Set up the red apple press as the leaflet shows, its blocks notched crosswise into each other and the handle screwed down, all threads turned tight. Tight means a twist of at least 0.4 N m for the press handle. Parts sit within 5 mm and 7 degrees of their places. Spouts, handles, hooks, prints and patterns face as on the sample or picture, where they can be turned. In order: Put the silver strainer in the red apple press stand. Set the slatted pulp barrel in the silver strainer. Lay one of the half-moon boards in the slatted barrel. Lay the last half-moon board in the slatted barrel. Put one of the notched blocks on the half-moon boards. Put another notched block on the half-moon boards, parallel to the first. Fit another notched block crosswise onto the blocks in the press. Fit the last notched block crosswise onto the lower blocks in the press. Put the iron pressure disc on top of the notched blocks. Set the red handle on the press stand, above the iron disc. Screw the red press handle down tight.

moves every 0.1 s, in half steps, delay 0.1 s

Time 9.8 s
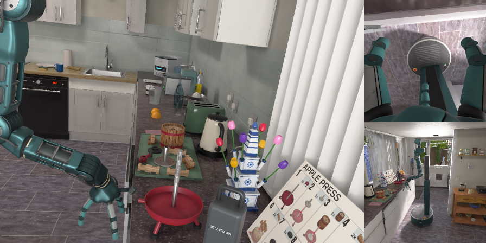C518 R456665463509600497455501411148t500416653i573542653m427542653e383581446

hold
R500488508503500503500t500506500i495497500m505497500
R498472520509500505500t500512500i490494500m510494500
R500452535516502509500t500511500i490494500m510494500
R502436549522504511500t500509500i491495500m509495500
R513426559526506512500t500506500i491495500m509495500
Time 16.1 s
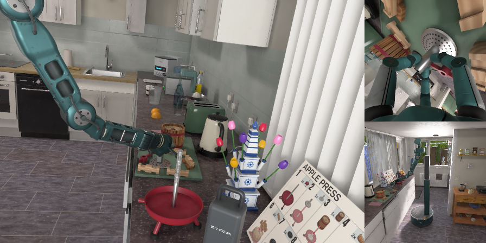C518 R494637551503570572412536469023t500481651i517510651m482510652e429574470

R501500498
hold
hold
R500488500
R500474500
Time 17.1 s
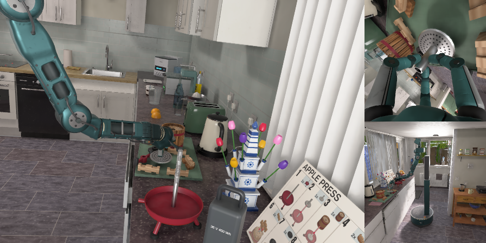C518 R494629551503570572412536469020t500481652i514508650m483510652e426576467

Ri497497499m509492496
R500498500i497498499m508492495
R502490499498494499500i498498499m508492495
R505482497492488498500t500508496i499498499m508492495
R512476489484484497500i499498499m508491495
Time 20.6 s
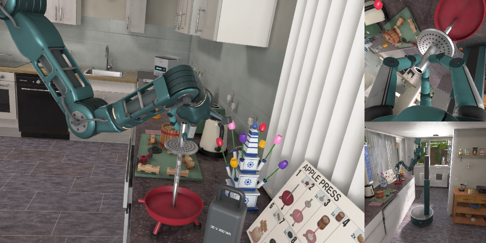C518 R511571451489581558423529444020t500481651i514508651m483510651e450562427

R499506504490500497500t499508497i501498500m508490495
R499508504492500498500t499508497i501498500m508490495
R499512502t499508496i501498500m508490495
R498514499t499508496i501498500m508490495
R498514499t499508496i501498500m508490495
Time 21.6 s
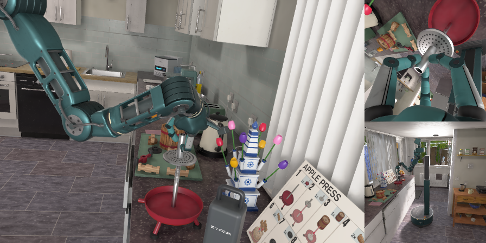C518 R511583451490584554423528442020t500481651i514508651m483510651e446566430

R498566499t499508497i501498500m508490495
R498568499t499507497i497498498m507491496
R501568498t499507497m507491496
R500568500m508490495
R500566500t499508497m508490495
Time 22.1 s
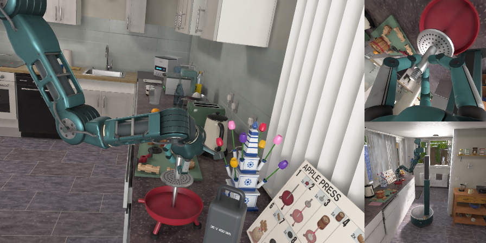C518 R511601451490584554423528443019t500481651i513508650m483510652e442569431

R498566499i499499500m508490495
R498566499m508490495
R501562498m508490495
R501552498t499508496m508490495
R501538498t499508496m508490495
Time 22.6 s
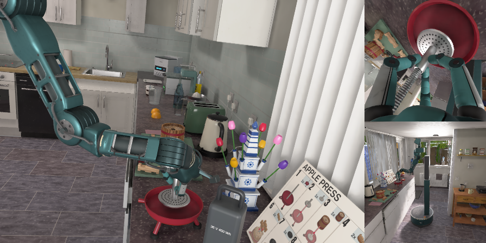C518 R511618451490584554423528443019t500481652i513508650m483510652e441569432

R500530500t499507496m507490495
R500524500t499507497m508490495
R498514499t499508497m508490495
Ri499499499m508490495
R498504499t499508496i499499499m508490495
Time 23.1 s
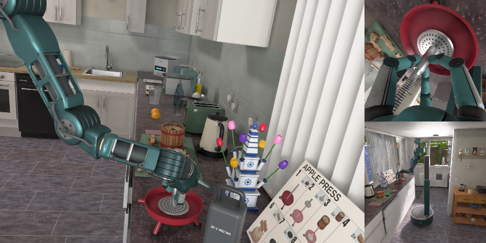C518 R511622451490584554423528443019t500481652i513507650m483510651e442569431

Rt499508496m508490495
Rt499506498m506493497
Rt500502499i500499500m502497499
Rt500499500i501500500m499500500
Rt500499500i501501500
Rt500498500i502501501m499501500
Rt500498500i503502501m498501500
Rt500494500i506504501m495503500
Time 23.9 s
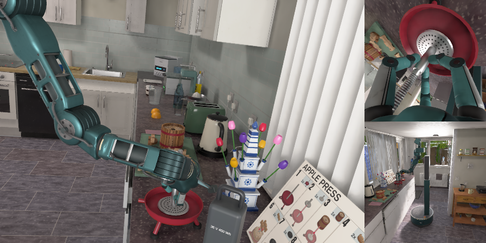C518 R511623451490584554423528443023t500479652i514508650m481511652e442569431

Rt500493500i509505501m494503500
Ri508505502
Rt500497501
Ri503502501
hold
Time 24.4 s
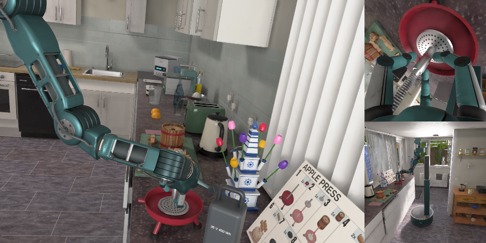C518 R511623451490584554423528443041t500471653i525514652m475514652e442569431

hold
R502478492
R502454486
R505436478
R503428476
R506424475
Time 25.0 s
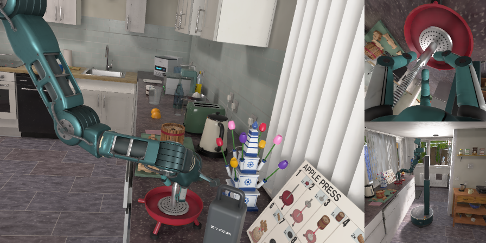C518 R512611447490584554423528443041t500471653i525514652m475515652e442569430

R506422475498498499500
R510418474494492492500
R516416476487482481500
R524412489482474471500
R530414511478468464500
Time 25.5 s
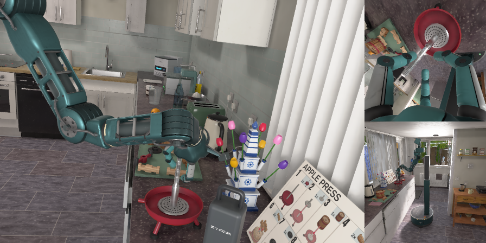C518 R515592441494588547431531435041t500471653i525514652m475515652e448564427

R530428539477466459500
R527448561479466458500
R519468575482466455500m500500501
R511486579485468454500
R498506575488470450500i501500500
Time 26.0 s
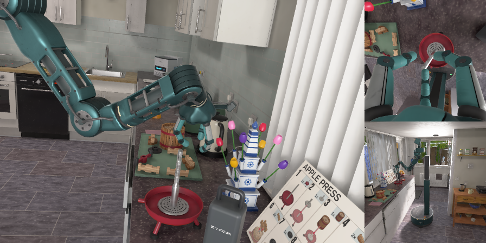C518 R522578453518593531468536412041t500471653i525514652m475515652e450564435

R486524567492472450500
R475540559497474449500
R470550551497476447500
R465556546498476445500
R462560543500476446500
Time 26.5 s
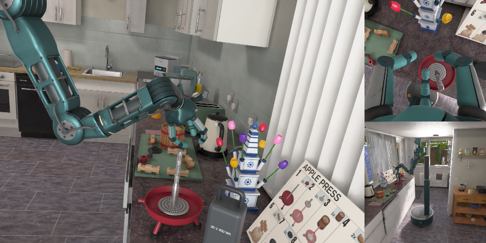C518 R517587471555576535510535407042t500471653i526515652m475515653e428577443

R461558538499480449500
R460554534498484453500
R466544529497486461500
R475532521499490470500
R488516511
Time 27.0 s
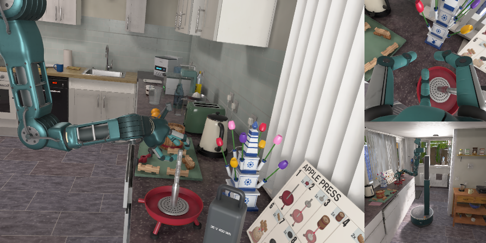C518 R509598479573554543534526410042t500471653i526515652m475515653e407582446

R497506503499498496500
hold
hold
hold
B500500504
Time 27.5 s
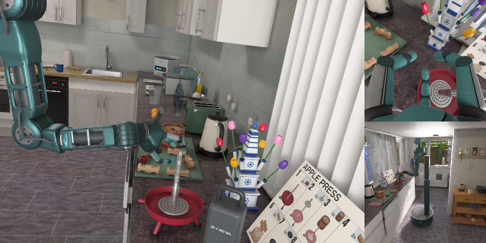C518 R508600480574551544537524410042t500471653i526515652m475515653e406582446

B500500510
B500500518
B500500525
R499500502 B500500532
B500500539
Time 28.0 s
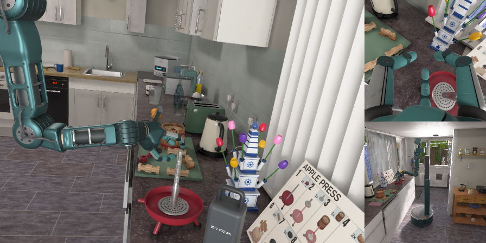C518 R506600487572551548541525412042t500471653i526515652m475515653e406582448

B500500546
R499500502 B500500552
B500500557
B500500563
B500500568
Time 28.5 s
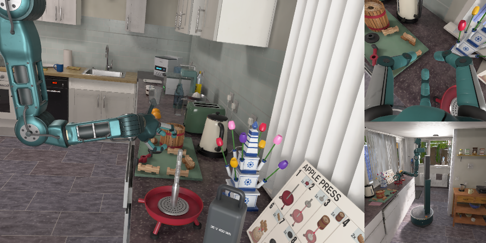C518 R495600509562551560557524421042t500471653i526515652m475515653e404582453

B500500573
B500500576
B500500580
R498500501 B500500582
B500500585
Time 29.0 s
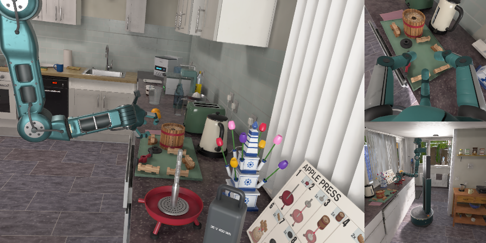C518 R473600539543551575576524440042t500471653i526515652m475515653e400582460

B500500587
B500500588
B500500588
B500500588
B500500587
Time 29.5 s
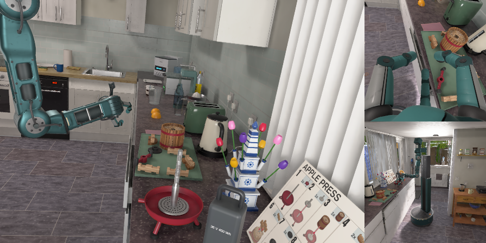C518 R438600563518551584591524466042t500471653i526515652m475515653e394582466

B500500586
B500500584
B500500581
B500500577
B500500573
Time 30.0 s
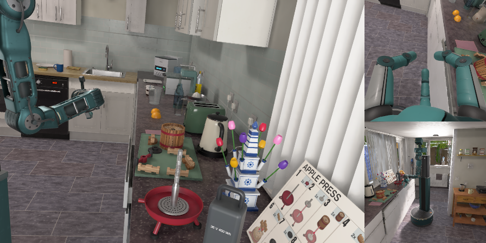C518 R395600576489551586597524498042t500471653i526515652m475515653e386582469

B500500569
R502500501 B500500564
B500500558
B500500552
B500500547
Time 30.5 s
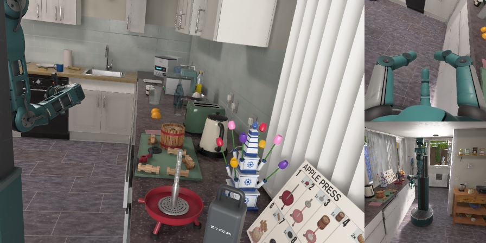C518 R368600577472551582595524518042t500471653i526515652m475515653e380582470

R502500499 B500500540
B500500533
B500500526
B500500519
B500500511
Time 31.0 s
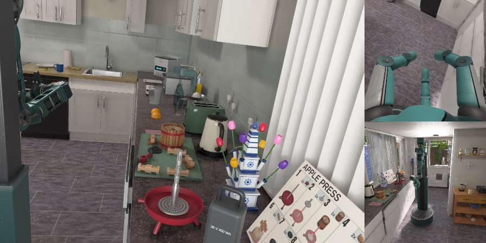C518 R351600574462551577592524530042t500471653i526515652m475515653e377582470

R502500501 B501500504
B506500499
B515500496
B526500493
R500504508500500500500 B536500490
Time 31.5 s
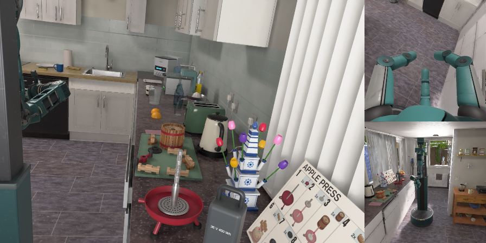C518 R350599577461550577592524531042t500471653i526515652m475515653e376582476

R499504510 B545499487
B554499485
B560499485
B565499485
B568499483
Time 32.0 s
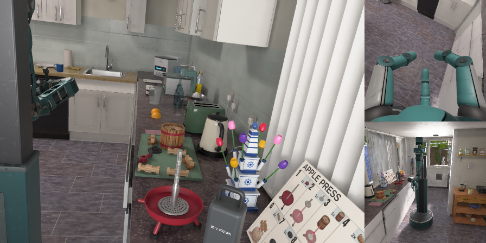C518 R353600605465550579593524526042t500471653i526515652m475515653e374582504

B571499482
B571499482
B570499482
B566499483
B562499484
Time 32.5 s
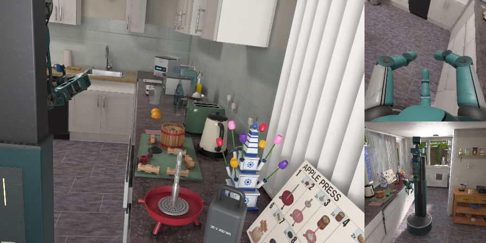C518 R358600643470550581595524520042t500471653i526515652m475515653e373582540

B556499486
B549499488
B541499490
B531500493
R499498496 B521500496
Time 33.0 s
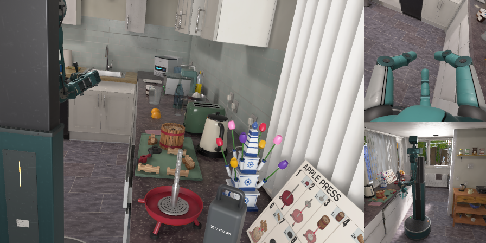C518 R364600670474551582596524515042t500471653i526515652m475515653e374582564

B510500498
B503500496
B499500491
B500500482
B500500473
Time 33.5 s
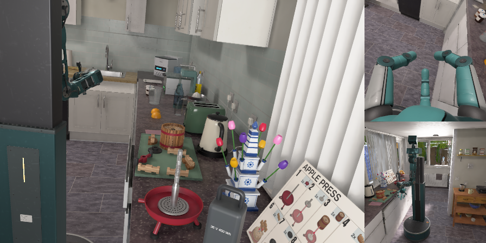C518 R367600673476550583596524514042t500471653i526515652m475515653e375582567

R503502505 B500500465
B500500457
B500500450
R501498496 B500500443
B500500438
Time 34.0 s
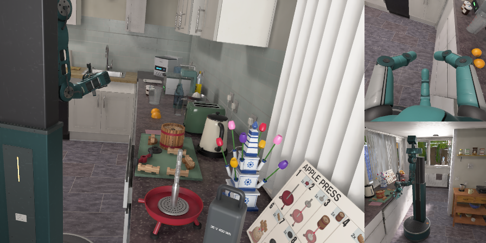C518 R390600673490550586597524497042t500471653i526515652m475515653e379582566

B500500432
B500500427
R502502501 B500500423
B500500419
B500500416
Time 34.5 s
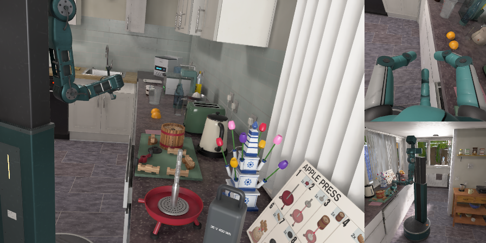C518 R421600664510550586594524474042t500471653i526515652m475515653e386582563

B500500414
B500500413
B500500413
B500500414
B500500416
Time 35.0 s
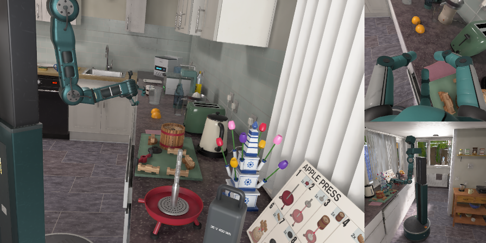C518 R460600640539550577579524444042t500471653i526515652m475515653e393582557

B500500418
B500500421
B500500426
B500500431
B500500436
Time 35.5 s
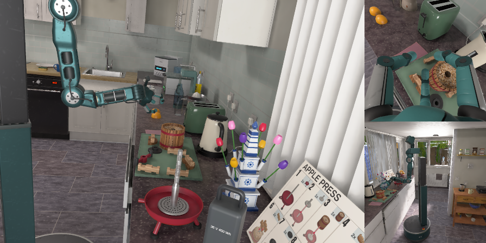C518 R483600614557550565563524426042t500471653i526515652m475515653e397582551

B500500442
R499500502 B500500449
B500500456
B500500464
B500500472
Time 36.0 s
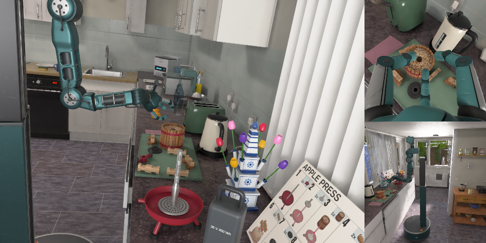C518 R495600592568550553547524415042t500471653i526515652m475515653e398582546

R499500502 B500500480
B500500488
R499500502
hold
hold
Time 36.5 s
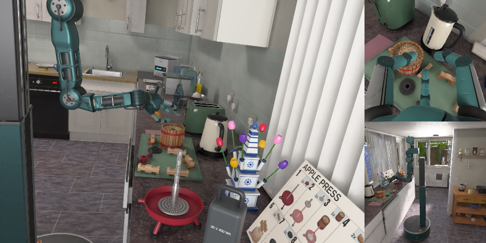C518 R498600585571550549543524413042t500471653i526515652m475515653e399582545

hold
hold
R516504501t500499500i501500501m499501500
R536512505501498498500t500498500i502501501m498501500
R554520508i501501500
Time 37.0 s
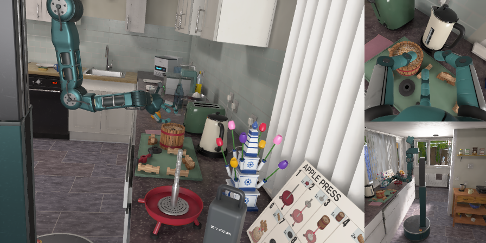C518 R502602586571550550544524414045t500469653i527515653m474515653e402582545

R562526511499498498500
R552540514499500498500
R535552517
R514550515501502502500
R503538509
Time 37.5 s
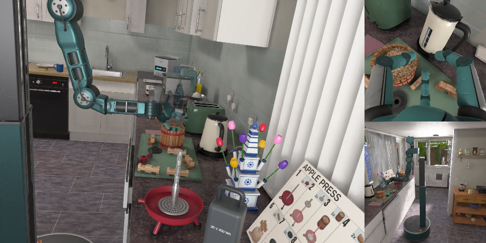C518 R512612590571549550544524414046t500469653i527516652m473516653e413580545

R496522505
R499508502499500502500
hold
hold
R500518500
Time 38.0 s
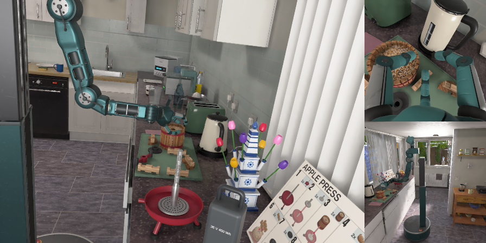C518 R512615590571550550543525413046t500469653i527516652m473516653e413580546

R498536499
R498542499
R500538500
R500532500
R500526500t500504500i498499500m503498500
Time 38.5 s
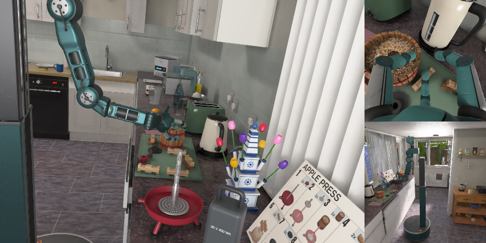C518 R512625590571550550544525413045t500469653i527516652m473516653e416579546

R500516500505504504500t500506500i496498500m505497500
R498508499508508507500t500506500i496498500m505497500
R496504499510508507500t500506500i496498500m505497500
R498504499510508507500t500501499i496498500m505497499
R499506498512508508500i496498500m505497499
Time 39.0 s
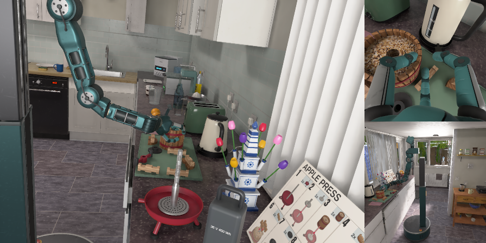C518 R511626590571550550537533413033t500474653i522513652m480512653e415579546

R498506499510508507500i496498500m505497500
R498506499510508507500i496498500m504498500
R498504499510508507500t500501500i496497500m504498500
R498504499512508508500i496497500m505497500
R498504499510508507500t500501500i496497500
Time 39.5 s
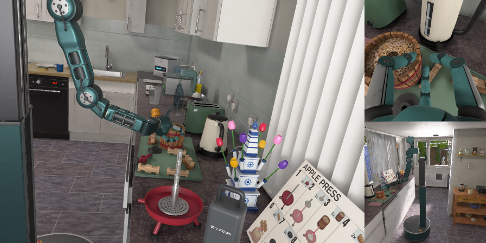C518 R511627590571550550529544415025t500472653i516509653m486508653e415579546

R498504499510508507500i495497500m505497500
R498504499510508507500i495497500m505497500
R498504499512508508500i495497500m505497500
R498506499512508508500i495497500m505497500
R498506499510508507500i495497499m505497499
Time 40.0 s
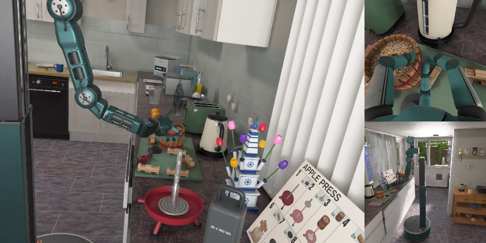C518 R510628590571550550518555419014t500471653i509505653m494504653e413580546

R499504498508506507500i495497499
R501502498506504506500t500506498i495497497m506497497
R501502498t500517493i483490488m517490487
Rt500528487i471483475m529483474
Rt500534481i465480464m536479463
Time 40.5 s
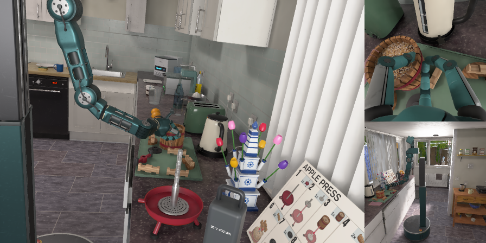C518 R510628590571550550515559421008t500474652i506504652m496502652e413580546

Ri465480465m535480464
Ri466480466
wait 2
R501494496
R501482496
R502468499
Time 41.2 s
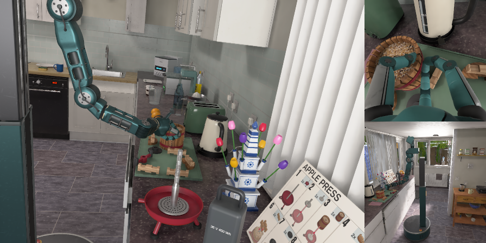C518 R510628590571551549514558420007t500476652i505503651m496503652e411580546

R502454499
R501448498
R496454499
R492464498
R494476498506500500500
